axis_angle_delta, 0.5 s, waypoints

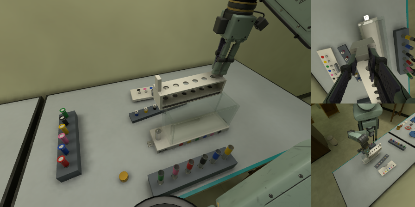R 680 -112 258, -3 5 -100, -98 -22 1, 23. Base. Head 10 43. Camera 237 14 485, 72 13 -69, 17 -98 0

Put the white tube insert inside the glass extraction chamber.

position: -1.8 -5.2 -0.9; rotation: 0.71 0.18 0.68 0.7; gripper: 1.2
base: 0.0 0.0 0.0
